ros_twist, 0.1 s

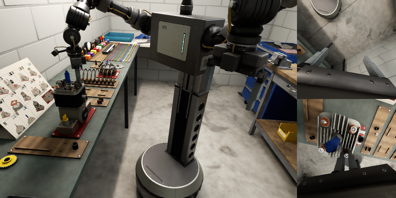R 577 -195 1065, 0 0 -100, -30 -95 0, 12. L 439 486 1226, 0 0 -100, 0 100 0, 110. Base. Camera 878 670 1442, -58 -65 -49, -76 65 5

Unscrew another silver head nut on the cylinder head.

right_twist: {linear: {x: 0.000, y: 0.000, z: 0.000}, angular: {x: 0.00, y: 0.00, z: 2.18}}
right_gripper: {position: 0.000}
left_twist: {linear: {x: 0.000, y: 0.000, z: 0.000}, angular: {x: 0.00, y: 0.00, z: 0.00}}
left_gripper: {position: 0.110}
cmd_vel: {linear: {x: 0.000, y: 0.000}, angular: {z: 0.00}}
